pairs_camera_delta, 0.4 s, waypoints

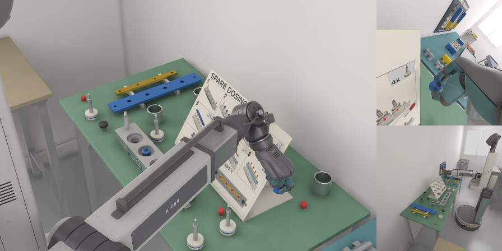R 254 168 1479, 2 78 63, 73 42 -54, 22, tips 14 27 122, 24 65 123, 6 64 123, -8 29 64, -17 31 56. Base. Camera 1220, -1 -78 -63

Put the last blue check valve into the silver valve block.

position x=-66 y=-18 z=+26 rotation rx=-0.2 ry=-7.5 rz=-6.0 grip=-15 thumb thumb_x=+2 thumb_y=+21 thumb_z=-7 index index_x=-2 index_y=-13 index_z=-3 middle middle_x=+0 middle_y=-11 middle_z=-4 ring ring_x=+0 ring_y=-1 ring_z=-1 little little_x=+1 little_y=+0 little_z=+0 | base forward=+0 left=+0 turn_left=+0.0
